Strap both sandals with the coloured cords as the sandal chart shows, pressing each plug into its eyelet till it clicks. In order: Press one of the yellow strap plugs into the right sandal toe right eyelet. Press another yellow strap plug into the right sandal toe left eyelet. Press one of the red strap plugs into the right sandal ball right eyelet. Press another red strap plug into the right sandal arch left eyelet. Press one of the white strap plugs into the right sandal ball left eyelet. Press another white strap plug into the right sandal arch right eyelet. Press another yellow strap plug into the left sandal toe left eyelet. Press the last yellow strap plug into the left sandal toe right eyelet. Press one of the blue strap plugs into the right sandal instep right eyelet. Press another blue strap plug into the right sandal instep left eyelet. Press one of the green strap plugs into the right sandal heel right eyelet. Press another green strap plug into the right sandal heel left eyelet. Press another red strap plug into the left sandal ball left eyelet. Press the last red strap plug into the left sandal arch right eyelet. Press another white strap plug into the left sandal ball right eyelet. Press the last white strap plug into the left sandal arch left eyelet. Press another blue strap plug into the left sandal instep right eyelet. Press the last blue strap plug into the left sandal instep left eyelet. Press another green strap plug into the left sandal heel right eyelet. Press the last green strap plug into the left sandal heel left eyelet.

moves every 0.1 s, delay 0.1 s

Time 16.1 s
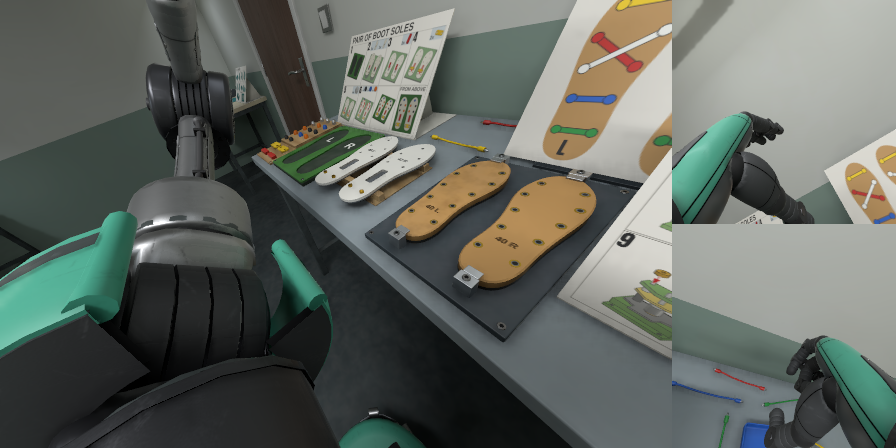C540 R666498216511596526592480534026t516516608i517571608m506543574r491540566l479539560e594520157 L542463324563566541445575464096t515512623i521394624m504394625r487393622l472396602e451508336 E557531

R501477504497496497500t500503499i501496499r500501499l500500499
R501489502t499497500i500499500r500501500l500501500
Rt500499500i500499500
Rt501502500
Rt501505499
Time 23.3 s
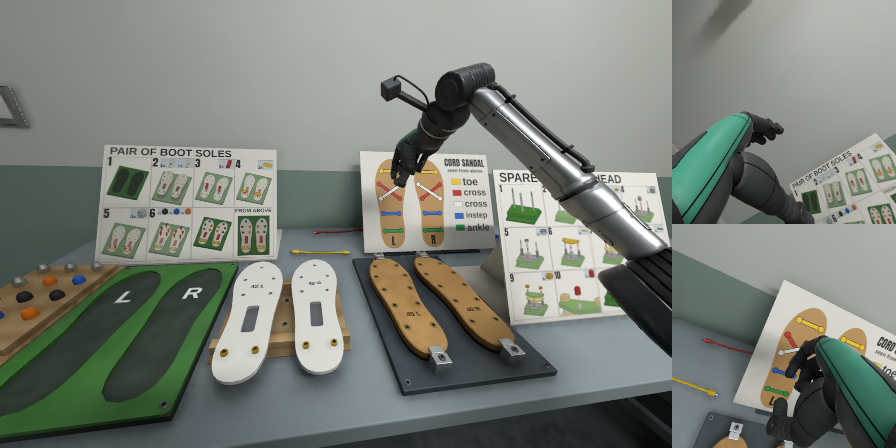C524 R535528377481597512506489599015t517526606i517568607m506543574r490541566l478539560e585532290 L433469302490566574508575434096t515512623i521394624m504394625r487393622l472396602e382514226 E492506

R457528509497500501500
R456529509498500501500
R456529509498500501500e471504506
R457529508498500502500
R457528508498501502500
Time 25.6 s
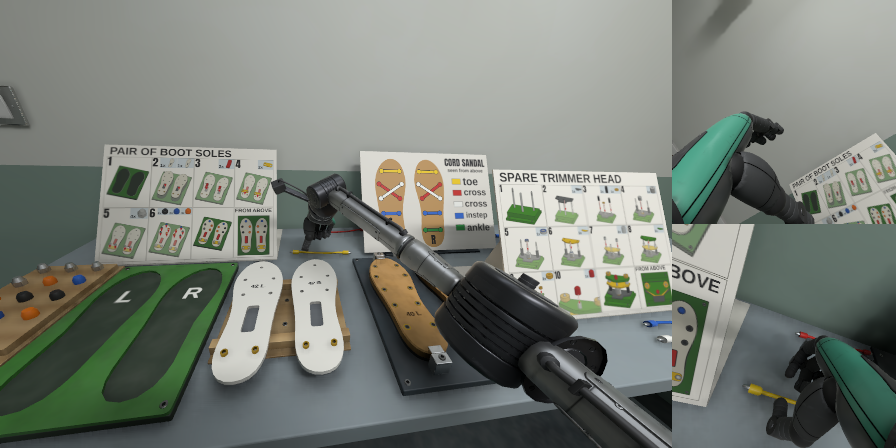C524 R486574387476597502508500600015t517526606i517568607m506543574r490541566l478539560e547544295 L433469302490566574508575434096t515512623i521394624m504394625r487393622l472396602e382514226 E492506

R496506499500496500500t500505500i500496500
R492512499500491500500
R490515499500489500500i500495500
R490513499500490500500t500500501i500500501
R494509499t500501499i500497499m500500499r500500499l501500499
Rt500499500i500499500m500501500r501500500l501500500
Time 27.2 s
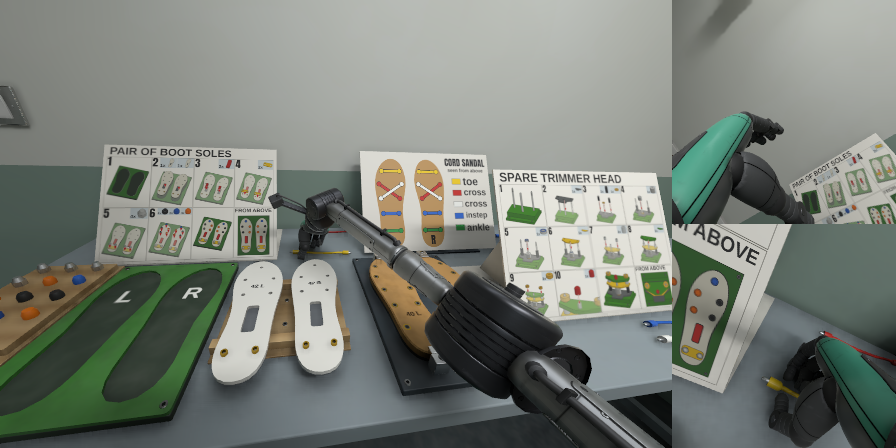C524 R481582386476597498493500600008t517531606i518563608m506544574r490540566l478539559e544547294 L433469302490566574508575434096t515512623i521394624m504394625r487393622l472396602e382514226 E492506

R500499500
hold
hold
R500500499
hold
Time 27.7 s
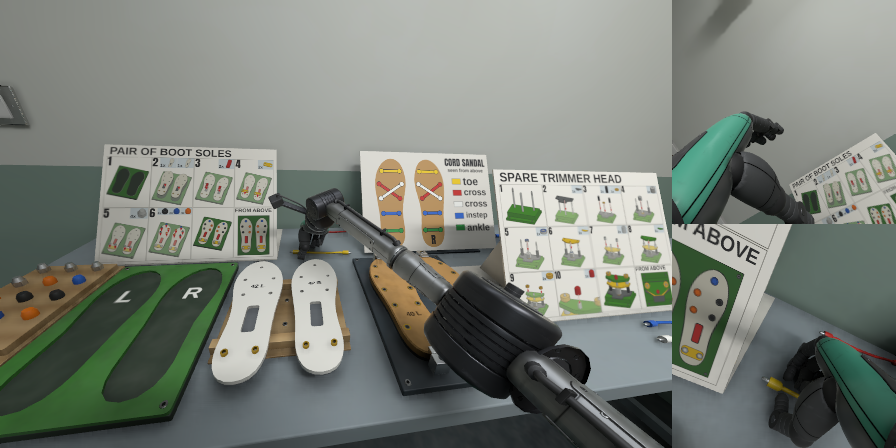C524 R481582386476597498493500600008t517531606i518563608m506544574r490540566l478539559e544547294 L433469302490566574508575434096t515512623i521394624m504394625r487393622l472396602e382514226 E492506

hold
Rt500501500i500499500
Rt500505500i500495500
hold
Ri500495500
Ri501495500
Rt500501500i501495500
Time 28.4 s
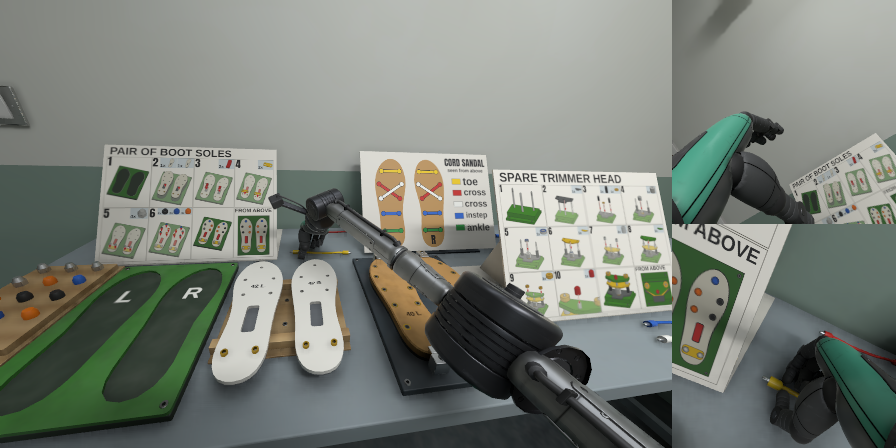C524 R481582386476597498493500600001t517535606i518559608m506544574r490540566l478539559e544547294 L433469302490566574508575434096t515512623i521394624m504394625r487393622l472396602e382514226 E492506

Rt500501500i501495500
Rt500502500i500495500
Rt500499500i500499500
Rt501507496i501492495m500500498r500500499l501500499
Rt502514491i503486490m500500497r500500497l501500497
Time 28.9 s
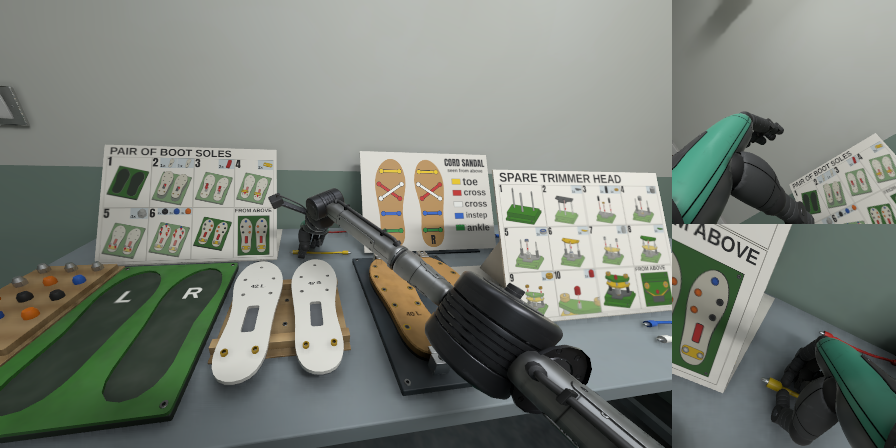C524 R481582386476597498493500600000t517536607i519554609m506544574r490540566l478539559e544547294 L433469302490566574508575434096t515512623i521394624m504394625r487393622l472396602e382514226 E492506

Rt502519488i504482487m500500497
R500499500t502514493i503487492m500500497r500500497l501500497
R500497500t501509496i502492496m500500497r500500497l501500497
R500494500t501508496m500500497
R500492498m500500497r500500497l500500498
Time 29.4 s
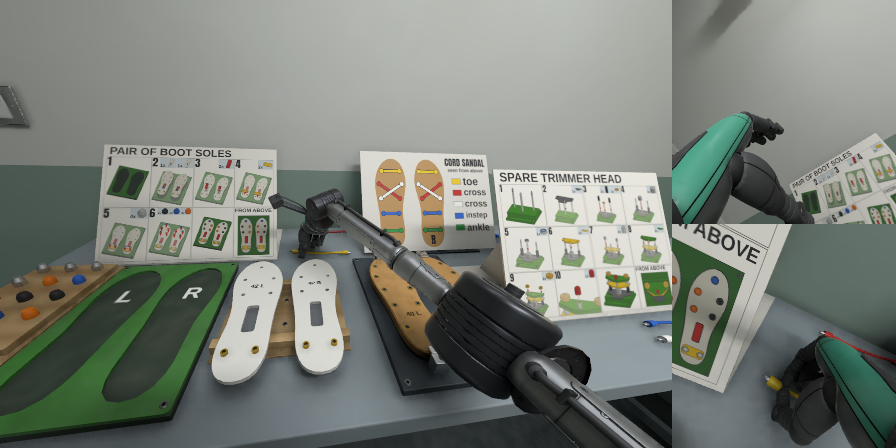C524 R481582386476597498493500600000t518537606i519552608m506544570r490540562l479539556e544547294 L433469302490566574508575434096t515512623i521394624m504394625r487393622l472396602e382514226 E492506

R500490495t501509495m500500497r500501497l500500498
R500492495m500500497
R501496497500499500500m500500497r500501498l500501498
Rm500500497r500501498
Rm500501498
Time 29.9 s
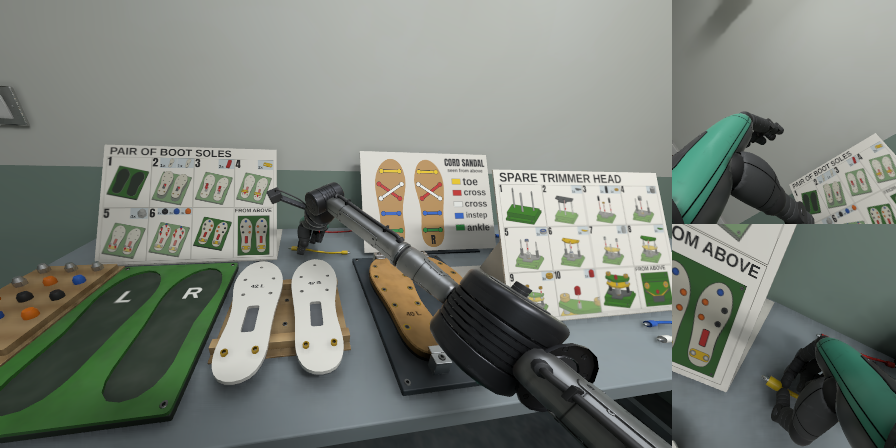C524 R481578385476597498492500600000t518537606i519552608m507544565r490541558l479540552e546547294 L433469302490566574508575434096t515512623i521394624m504394625r487393622l472396602e382514226 E492506

Rm500501498r499501499l500501499
R503492500r499501499
R508480500
R515466501r500501499l500501500
R519457501
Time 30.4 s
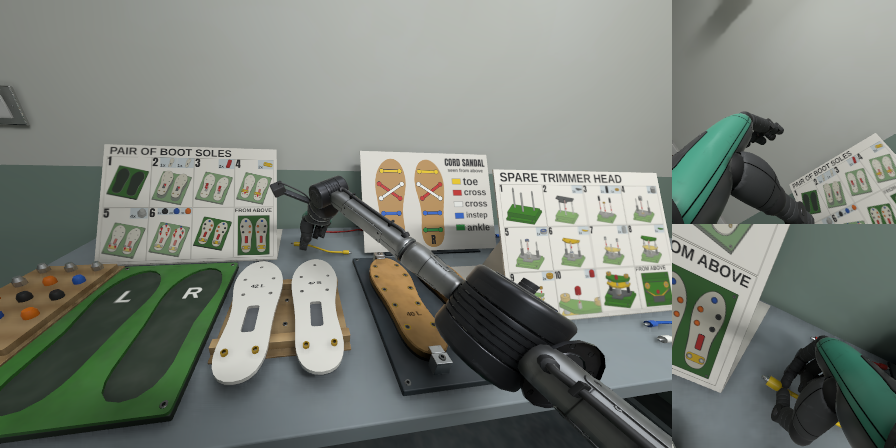C524 R483573385476597498492500600000t518537606i519552608m507545562r490542556l478541551e547545295 L433469302490566574508575434096t515512623i521394624m504394625r487393622l472396602e382514226 E492506

R523452501500500499500
R525452499501498497500
R525463496503495493500
R523478493504492489500
R521491492505491486500t501510495i502491494
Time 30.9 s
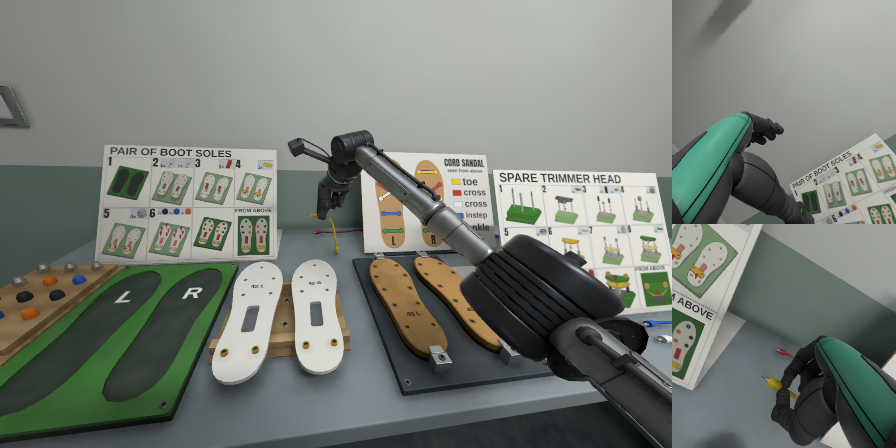C524 R495552384483598500488498599000t518537606i519552608m507545562r490543556l478542551e553536295 L433469302490566574508575434096t515512623i521394624m504394625r487393622l472396602e382514226 E492506

R520496491506491485500t501509495i502492495e522499500
R519499490506490485500t501511494i502490494
R519498489505490485500t501510495i502491494
R519499489505490485500t501512494i502489493
R519499490506490485500t501514493i502487492
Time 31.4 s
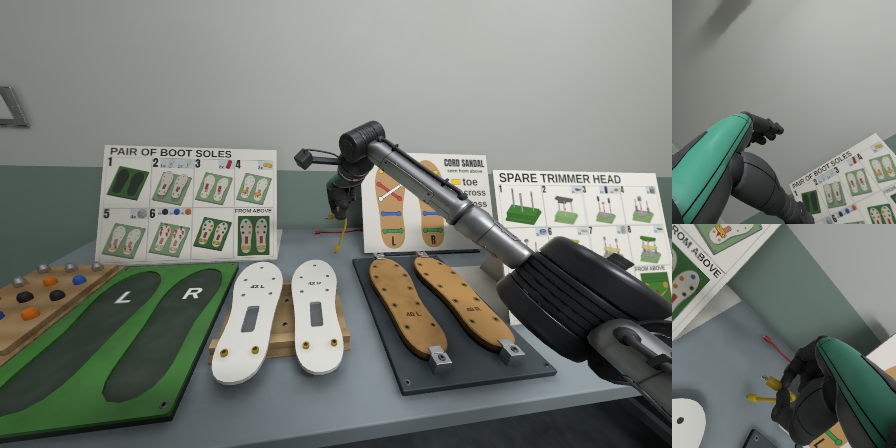C524 R507550380508599510470493595000t518537606i519552608m507545562r490543556l478542551e564536295 L433469302490566574508575434096t515512623i521394624m504394625r487393622l472396602e382514226 E492506

R519499490506490485500t502515491i503486490
R519499490505490485500t502517489i503484488
R519499490505490485500t502519488i503482487
R519499490505490485500
R519499489506490485500
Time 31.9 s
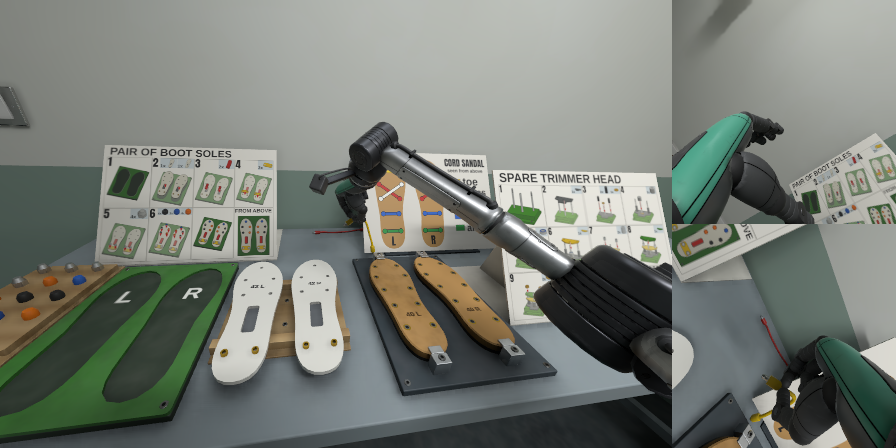C524 R517550375532592524451494587000t518538606i519552608m507545562r490543556l478542551e575537294 L433469302490566574508575434096t515512623i521394624m504394625r487393622l472396602e382514226 E492506

R519499489506491485500
R519499490505491485500
R519500490505490485500
R519500489505490485500e524497490
R520500489506490485500t502517490i503485489
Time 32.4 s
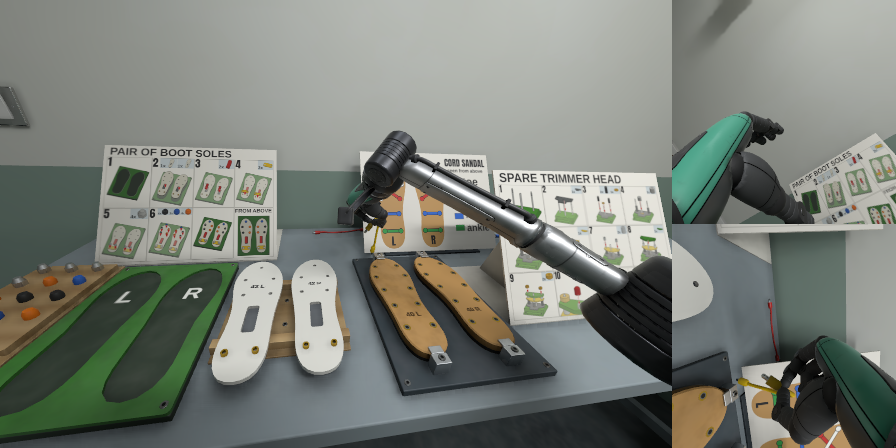C524 R528549370549577540436501577000t518538606i519552608m507545562r490543556l478542551e586538290 L433469302490566574508575434096t515512623i521394624m504394625r487393622l472396602e382514226 E492506

R524504490506491486500t502518489i503483488
R530513490505492487500t502517490i503484489
R536522492503494491500t501512493i502488492l500500499
R541528496501497495500t501509495i502491494r500501499
R545525502t501510495i502490494
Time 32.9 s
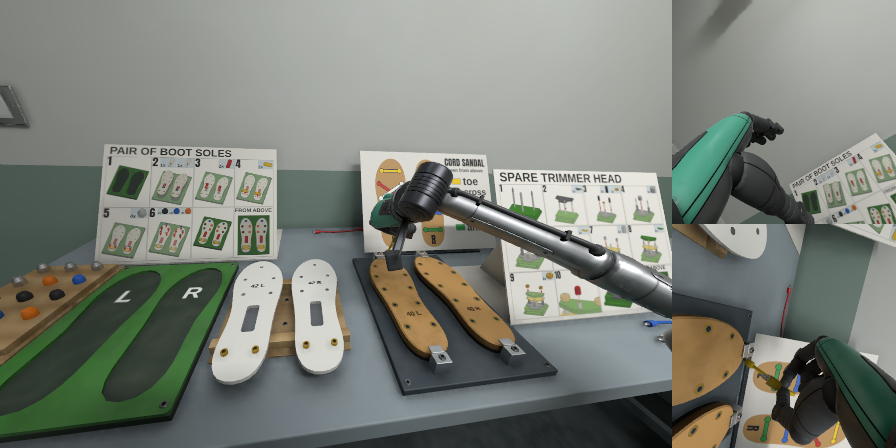C524 R543555366558562553427510568000t518538607i519552608m507545562r490543556l478542551e601540282 L433469302490566574508575434096t515512623i521394624m504394625r487393622l472396602e382514226 E492506

R549517507t501509495i502491494
R549510509l501500501
R546508510e520499478
R539507508t501510495e515498483
R531505507e510499488
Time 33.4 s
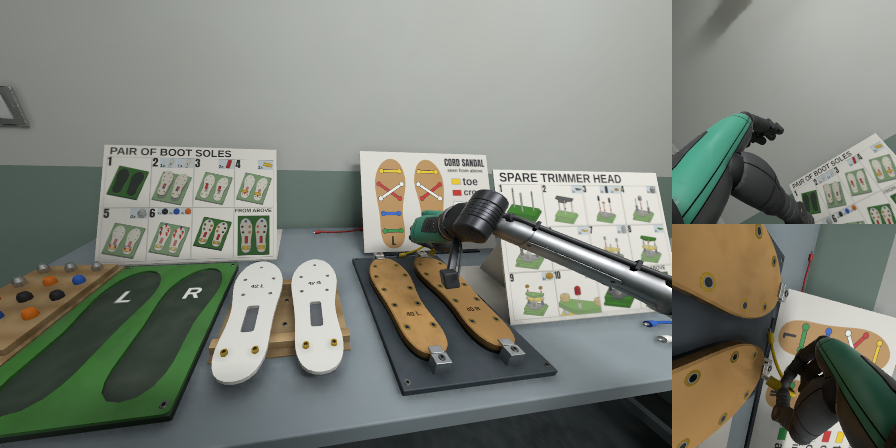C524 R567563370558561553427510568000t518537607i519552608m507545562r490544555l478542551e614543270 L433469302490566574508575434096t515512623i521394624m504394625r487393622l472396602e382514226 E492506

R519505504r500499500e506501492
R508501502
hold
hold
hold
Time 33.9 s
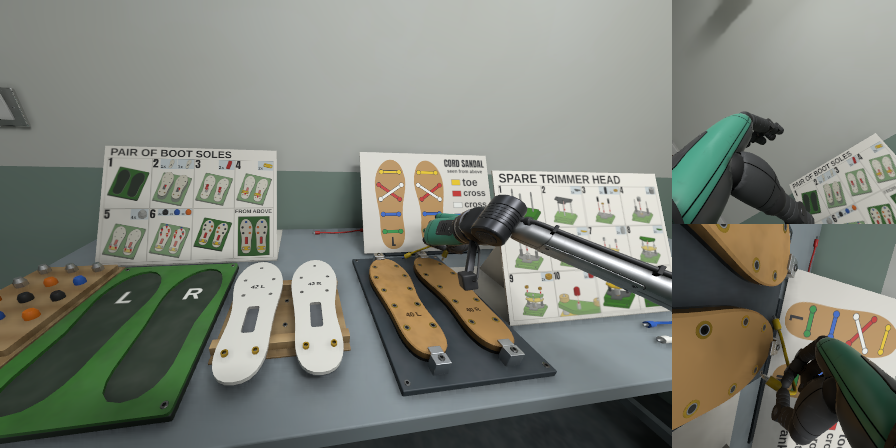C524 R574564372558561553427510568000t518537607i519552608m507545562r490543556l478542551e617543266 L433469302490566574508575434096t515512623i521394624m504394625r487393622l472396602e382514226 E492506

hold
R499500499503500497500
R497501498506500494500
R496503498508500491500
R496503498510500490500
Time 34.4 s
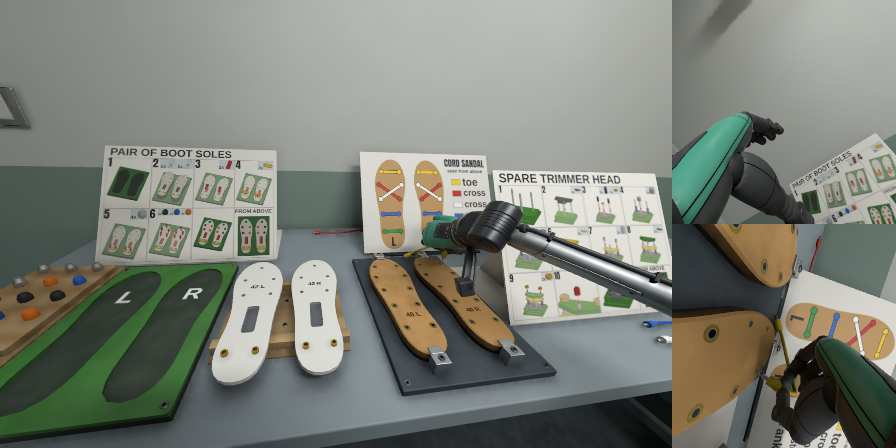C524 R574565371562555556428511568000t518537607i519552608m507545562r490543556l478542551e617544266 L433469302490566574508575434096t515512623i521394624m504394625r487393622l472396602e382514226 E492506

R496503498509500491500
R497503498507500493500
R498503499
R499504499
R499503498
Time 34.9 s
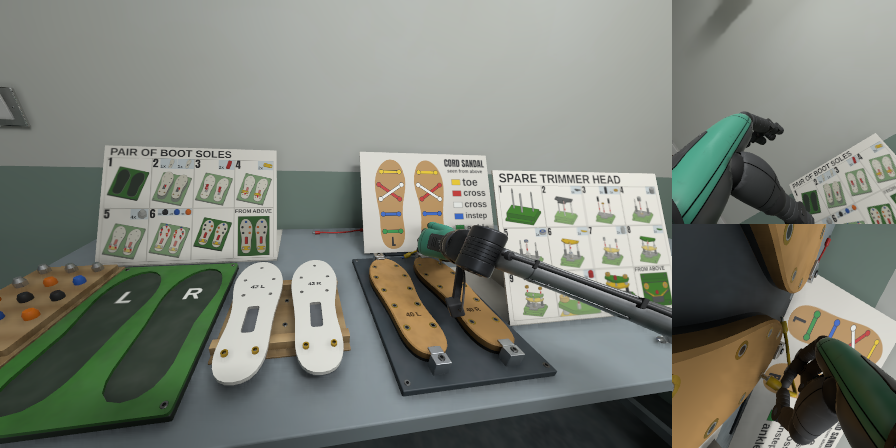C524 R572566371567541562429511570000t518537607i519552608m507545562r490543556l478542551e617546265 L433469302490566574508575434096t515512623i521394624m504394625r487393622l472396602e382514226 E492506

R499503497
Rt501512494i502489493
R499503497t502513492i503487491
R498503497t502515491i503486490
R497504496t502517489i503484488
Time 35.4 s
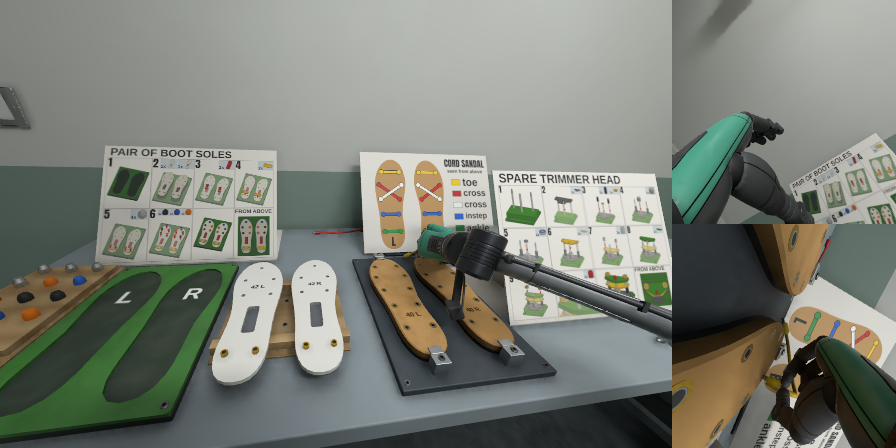C524 R572566370567540562429511570000t518538607i519552609m507545562r490543556l478542551e617546265 L433469302490566574508575434096t515512623i521394624m504394625r487393622l472396602e382514226 E492506

R496504497t502519488i504483487
R496505497t502519487i504482486
Rt503519487
R498504498499500500500
hold
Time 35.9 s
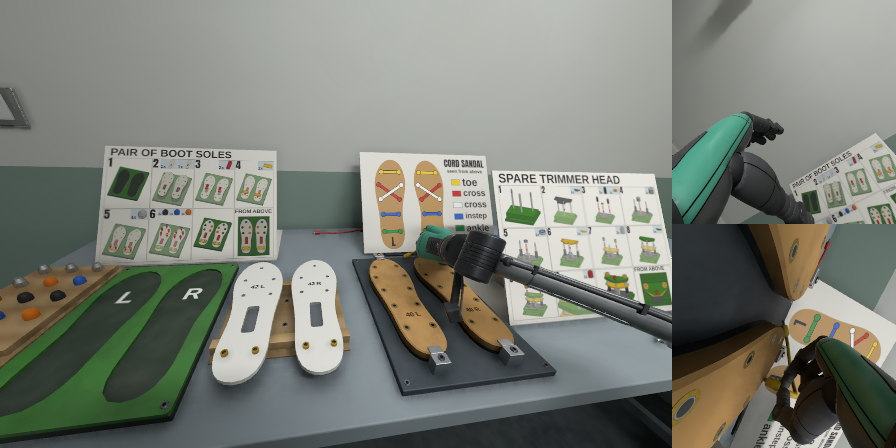C523 R571566369567540562429511570000t517538607i519552609m507545562r490543556l478542551e617546265 L433469302490566574508575434096t515512623i521394624m504394625r487393622l472396602e382514226 E492506

hold
hold
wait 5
R498505499
R498508500
R498510499
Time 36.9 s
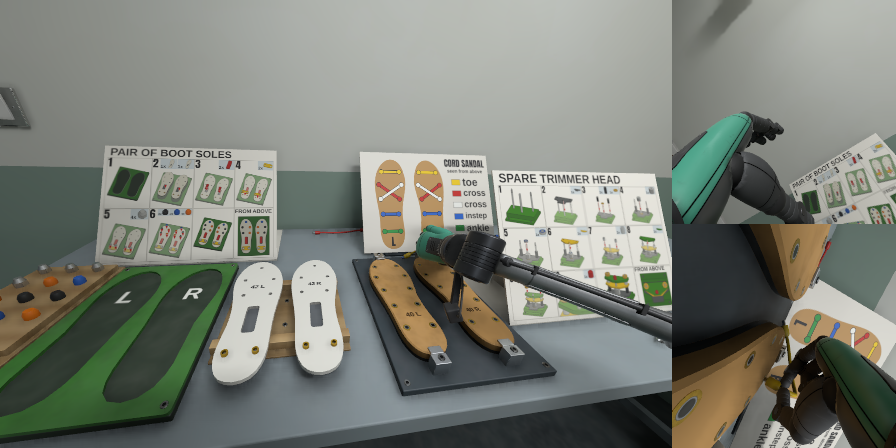C524 R571567369568540562429511570000t517538607i519552609m507545562r490543556l478542551e617546265 L433469302490566574508575434096t515512623i521394624m504394625r487393622l472396602e382514226 E492506

R498512499
R498513499
R498514499
R498514499
hold
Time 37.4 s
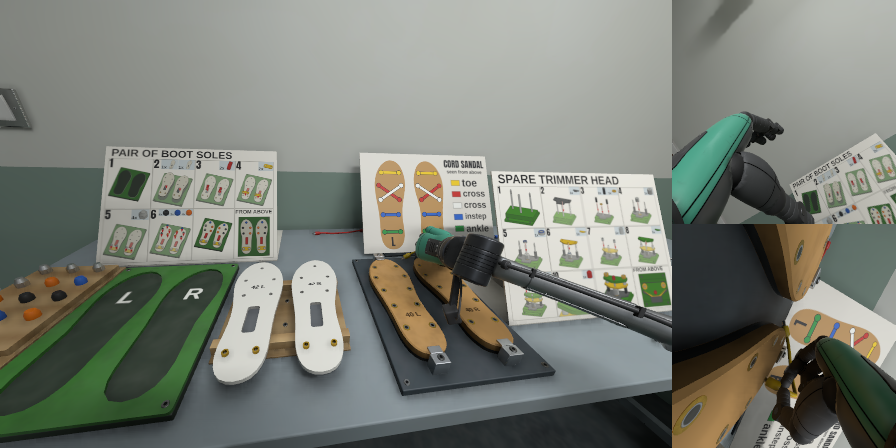C523 R571567370568539562429510570000t517538607i519552609m507545562r490543556l478542551e617547266 L433469302490566575508575435096t515512623i521394624m504394625r487393622l472396602e382514227 E492506

R498514499
hold
R498512499
R498507499
R498505501
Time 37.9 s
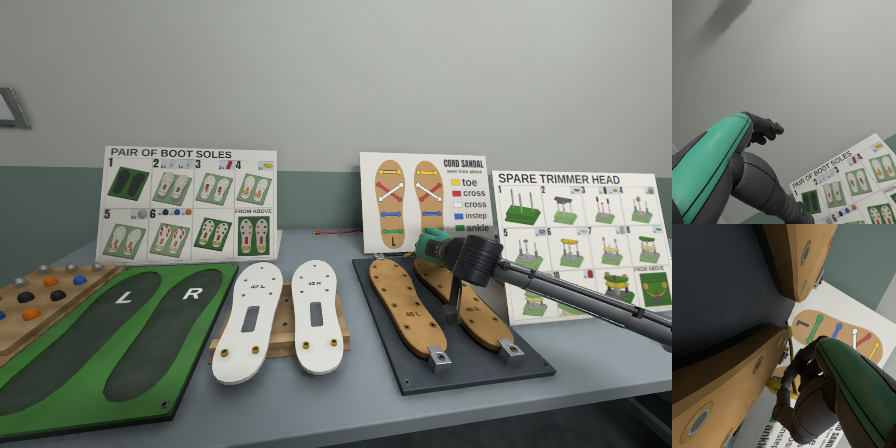C523 R571568370568539562429510570000t517538607i519552609m507545562r490543556l478542551e617547265 L433469302490566574508575434096t515512623i521394624m504394625r487393622l472396602e382514226 E492506

hold
R499507501
R498508500
R498510499
R498511499
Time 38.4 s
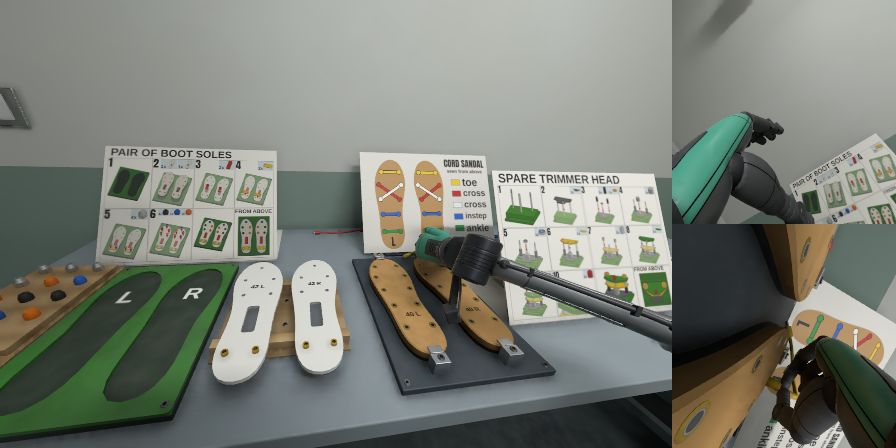C523 R571568370568540562429511570000t517538607i519552609m507545562r490543556l478542551e617547266 L433469302490566575508575435096t515512623i521394624m504394625r487393622l472396602e382514226 E492506

R498512499
R498513499
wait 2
R499506499
R500501499
R499500499t502514491i503488490m500500502r500499502l500499501
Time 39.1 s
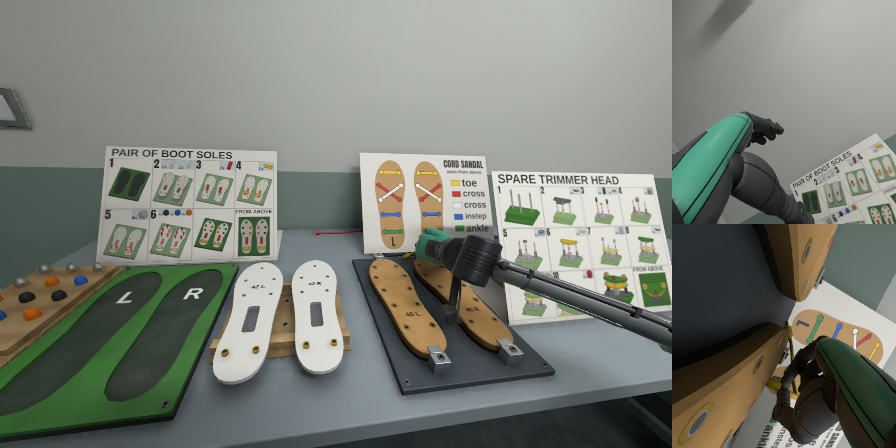C523 R571568370567540562429511570000t517538607i519552609m507545562r490543556l478542551e617547265 L433469302490566574508575434096t515512623i521394624m504394625r487393622l472396602e382514226 E492506

Rt501503496i501500496m500499507r500498506l500499503
Rt500495500i499509499m500500507r500497507l501497506
Rt500493501i499510499m500499509r500499507l501498507
Rt500493502i499509500
Rt499496500i499504500r500500503
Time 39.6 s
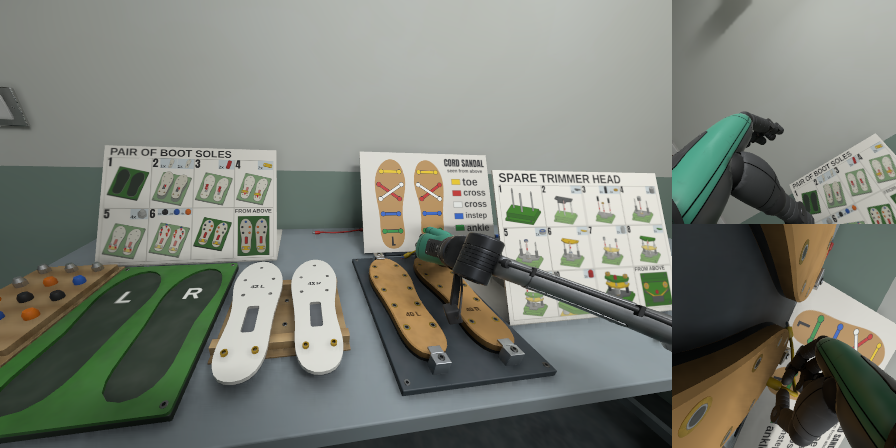C524 R571568369567540562429511570004t518533607i518561607m507544572r490540564l479539558e617547265 L433469302490566574508575435096t515512623i521394624m504394625r487393622l472396602e382514226 E492506

Rt500500499i500500501m500500502l500500501
Rt500497499i500502500l500500501
R499498498t500495501i499505500
R496495496t500495501
R494490494t499497500
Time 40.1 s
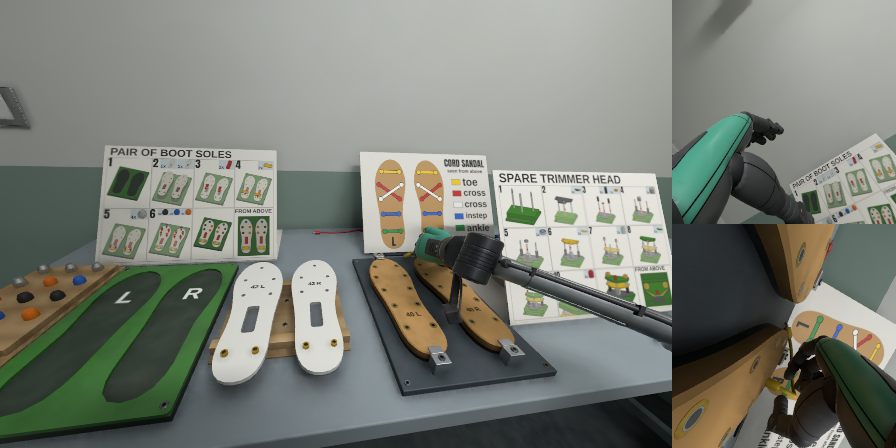C524 R571567369567541562429511570012t517528607i518566607m507544574r490540566l479539560e617547265 L433469302490566574508575434096t515512623i521394624m504394625r487393622l472396602e382514226 E492506

R493484494t500499499
R495478497499501502500e497491505
R496474502498502504500
R496478508496504508500
R495485511495506512500
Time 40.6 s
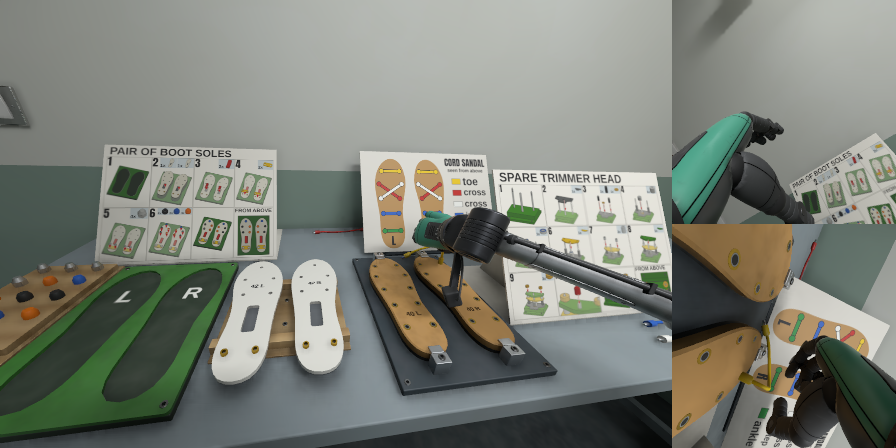C524 R568557369567546559431509571015t517526606i517568608m507544574r490540566l479539560e615543268 L433469302490566574508575434096t515512623i521394624m504394625r487393622l472396602e382514226 E492506

R494491512494507514500
R494494512494507514500
R494495512494507513500
R495495511495506512500
R496496509496505510500
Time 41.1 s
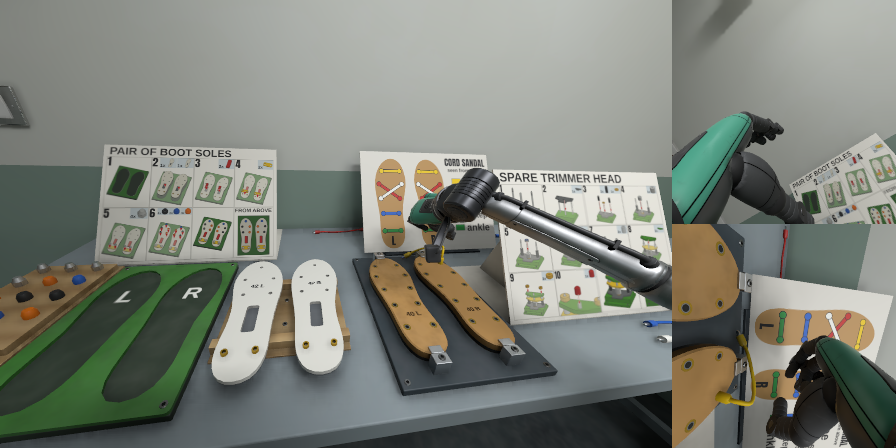C524 R565554374560565546438502578015t517526606i517568608m507544574r490540566l479539560e609542274 L433469302490566574508575434096t515512623i521394624m504394625r487393622l472396602e382514226 E492506

R498497506497504507500
R499499503498502504500
hold
hold
hold
R498502501500504501500
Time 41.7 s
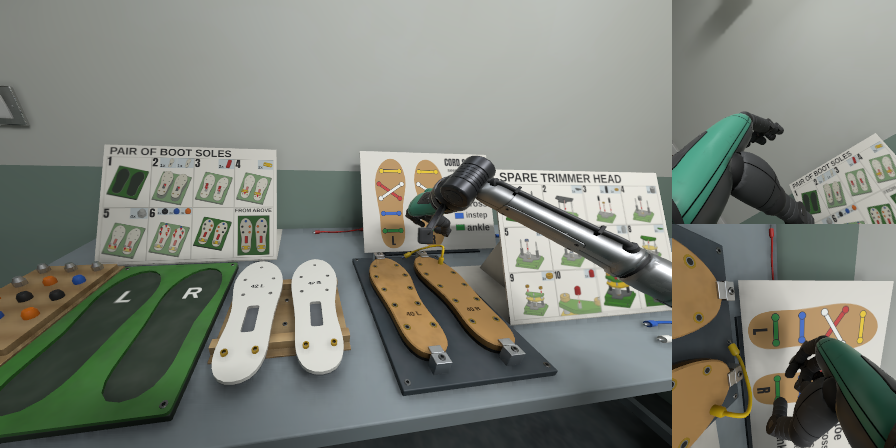C524 R564554376556572541441500581015t517526606i517568608m507544574r490540566l479539560e606541277 L433469302490566574508575434096t515512623i521394624m504394625r487393622l472396602e382514226 E492506

R496504503499509504500
R494507504499514506500
R494508505498517507500
R494508505498518507500e482498513
R494508506498518507500e480497513
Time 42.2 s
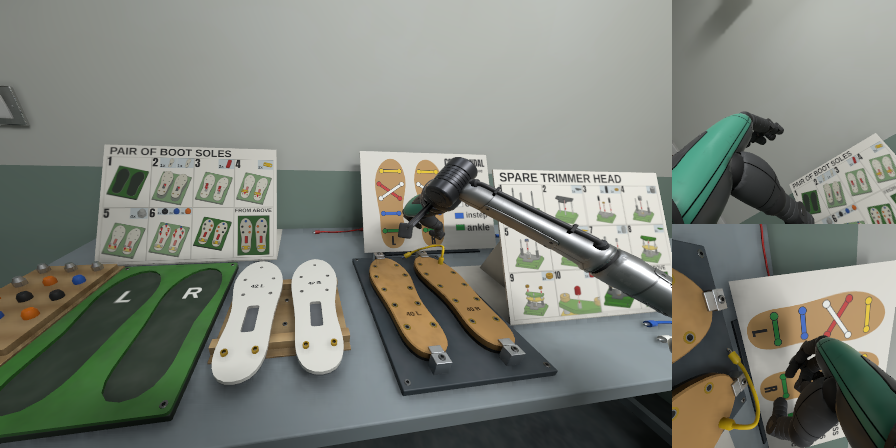C524 R562556377556577529457497590015t517526606i517568608m507544574r490540566l479539560e601542281 L433469302490566574508575434096t515512623i521394624m504394625r487393622l472396602e382514226 E492506

R494508506498518507500
R493508505498518507500
R493508505499518507500
R494508505499518507500
R495508505498517507500
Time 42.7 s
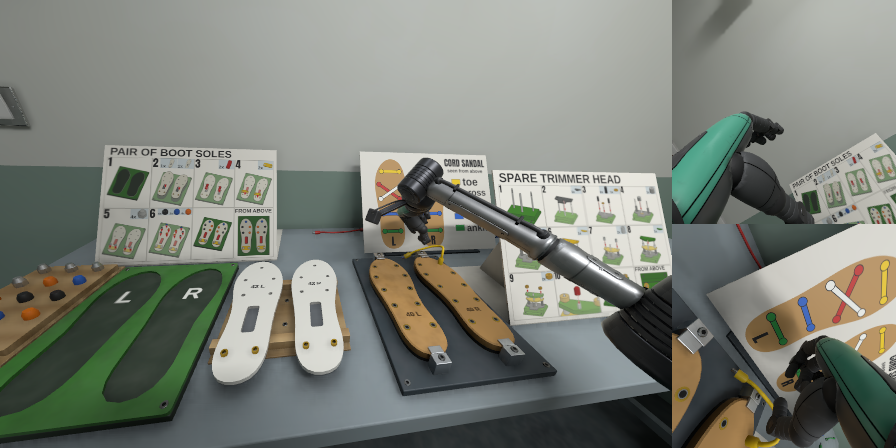C524 R558561379552585509488497599015t517526606i517568608m507544574r490540566l479539560e590542288 L433469302490566574508575434096t515512623i521394624m504394625r487393622l472396602e382514226 E492506

R495507504498515506500
R496505503499512505500
R497504502500509503500
R499502501500505502500
hold
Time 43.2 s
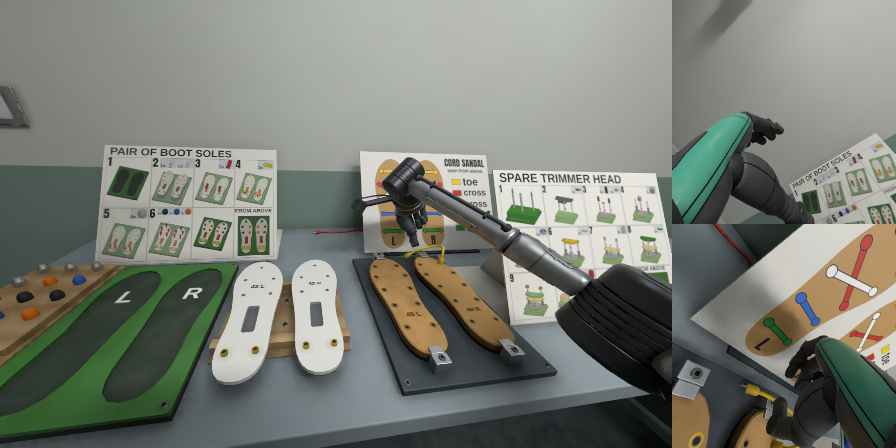C524 R556565381543590494514500599015t517526606i517568608m507544574r490540566l479539560e580542292 L433469302490566574508575434096t515512623i521394624m504394625r487393622l472396602e382514226 E492506

hold
hold
R499504499500498502500t500505500i500495500
R498508497500495504500
R499514496500492507500t500503500i500498500
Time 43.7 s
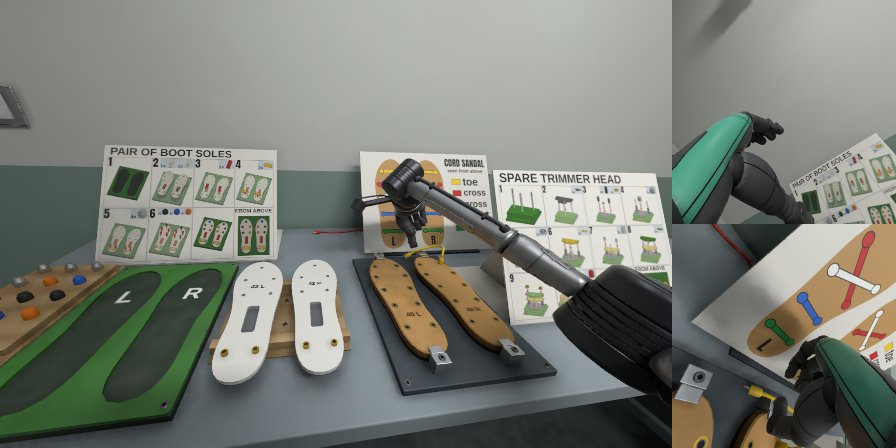C524 R555566381541591495513500599012t517528606i517566608m507544574r490540566l479539560e581542292 L433469302490566574508575434096t515512623i521394624m504394625r487393622l472396602e382514226 E492506

R501516495501491508500t500503499i500497499m500500499l500500499
R503516496501493506500t500498500i500499500m499500500l501500500
R505513497500496503500t500499500i500498500
R504510499t500504498i501494498m500500498r500501498l500501498e508501496
R503505500t500501500i500499500m501500500r500500501l500501500
